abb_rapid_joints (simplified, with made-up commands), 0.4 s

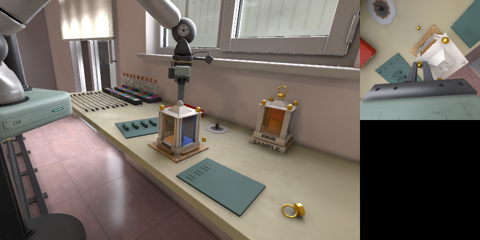R joints -40 41 -21 92 17 51 -3, 550 242 891, 0 0 -100, 27 -96 0, 14. Torso joints 498. Base. Camera 715 -400 1052, -23 91 -33, 96 26 5
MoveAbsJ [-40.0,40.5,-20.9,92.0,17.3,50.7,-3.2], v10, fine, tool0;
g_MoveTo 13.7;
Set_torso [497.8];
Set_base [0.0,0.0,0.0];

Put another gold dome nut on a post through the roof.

MoveAbsJ [-48.0,43.3,-33.0,92.1,28.3,53.0,40.5], v150, fine, tool0;
g_MoveTo 0.0;
Set_base [-0.1,0.1,0.0];
